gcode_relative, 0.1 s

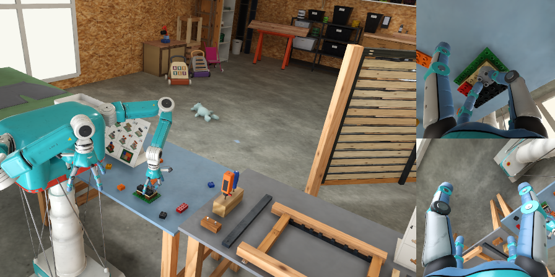R 458 -155 422, 0 0 -100, 0 100 0, 126, tips 0 -73 123, 72 0 123, 0 72 123, -72 0 123. L 329 339 66, -1 3 -100, 100 2 -1, 18, tips 0 15 123, 76 0 122, 0 -16 124, -75 0 122. Base. Camera 1318 -740 1129, -47 76 -45, 82 57 10

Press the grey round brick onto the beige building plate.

T2 G91 G1 X0.0 Y0.0 Z0.0 A0.0 B0.0 C0.0 S2.9
